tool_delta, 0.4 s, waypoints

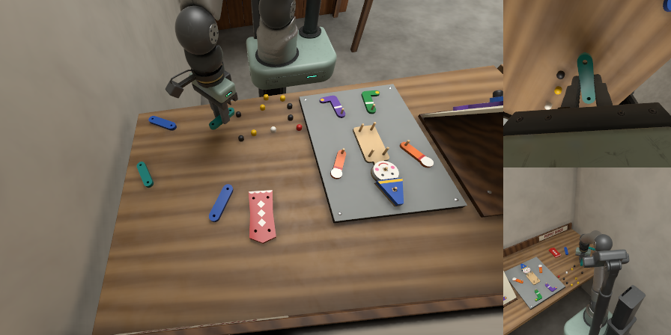R -121 452 430, 0 100 0, -72 0 70, 21. Camera 517, -8 86 51, 100 9 0

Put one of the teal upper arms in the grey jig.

R435360481500500550479
